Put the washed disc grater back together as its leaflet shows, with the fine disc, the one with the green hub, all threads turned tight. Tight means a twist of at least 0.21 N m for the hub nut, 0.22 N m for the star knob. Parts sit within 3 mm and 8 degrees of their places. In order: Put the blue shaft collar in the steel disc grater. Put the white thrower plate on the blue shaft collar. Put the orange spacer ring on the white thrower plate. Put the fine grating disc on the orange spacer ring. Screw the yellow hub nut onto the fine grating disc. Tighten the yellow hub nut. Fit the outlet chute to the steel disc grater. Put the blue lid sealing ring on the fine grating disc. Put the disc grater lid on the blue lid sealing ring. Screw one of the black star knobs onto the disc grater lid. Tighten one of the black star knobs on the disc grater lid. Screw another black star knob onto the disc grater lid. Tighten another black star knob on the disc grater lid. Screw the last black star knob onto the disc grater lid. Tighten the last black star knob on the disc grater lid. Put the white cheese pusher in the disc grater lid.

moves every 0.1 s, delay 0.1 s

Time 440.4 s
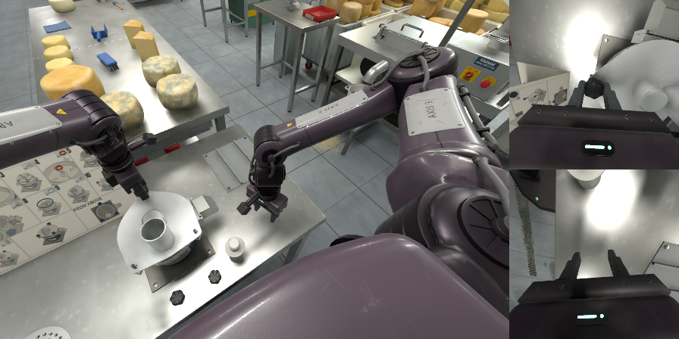C552 R511660328500600500422500563052e573552335 L422635333500600500546500411033e413534264

L501499498500552500514
L501499498500532500500
L501499498500512500500
hold
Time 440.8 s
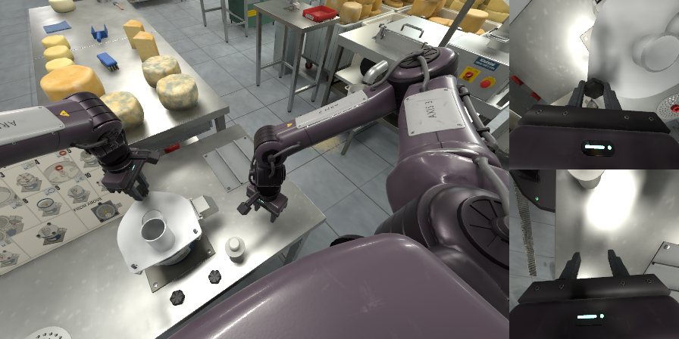C552 R511660328500600500422500563052e573552335 L422636333500600500488500401033e415531264

hold
hold
hold
hold
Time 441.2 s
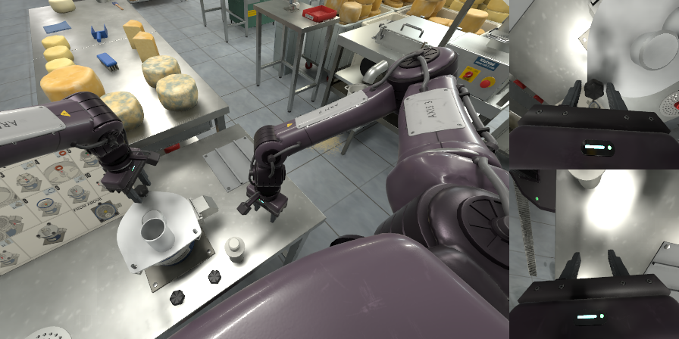C552 R510660328500600500422500563052e573552335 L422635333500600500487500401047e415531264

hold
hold
L499499498
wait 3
L499500498500476500500
L500500498500453500500
